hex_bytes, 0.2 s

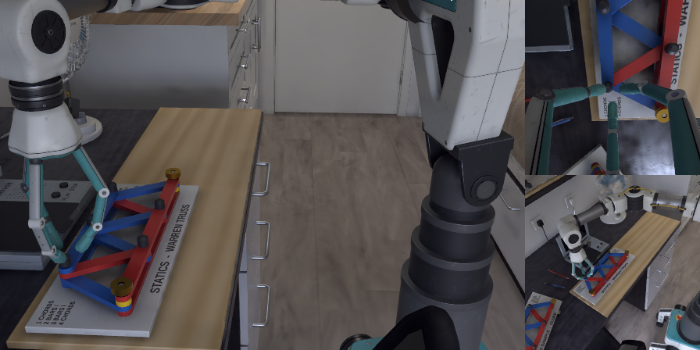R -266 424 640, 0 100 -1, 81 0 -58, 22, tips 0 -17 199, 15 9 199, -15 9 199. Base. Camera 513, 0 44 90, 100 0 0

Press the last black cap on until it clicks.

80283682B800800800DF0800800800800800800800800800800800800
